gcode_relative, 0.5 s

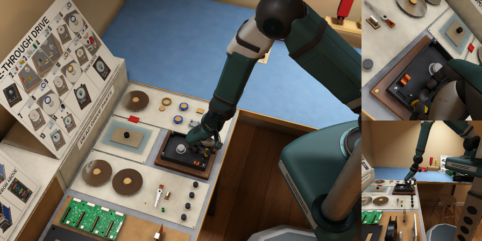R 339 303 37, -18 -30 -94, 57 74 -34, 0, tips 17 35 107, 19 54 108, 6 44 66. Base. Camera -340 606 1145, 59 -19 -79, -31 -95 0

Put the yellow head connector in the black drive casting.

G91 G1 X0.4 Y-0.3 Z-4.8 A0.1 B0.0 C0.1 S0.3
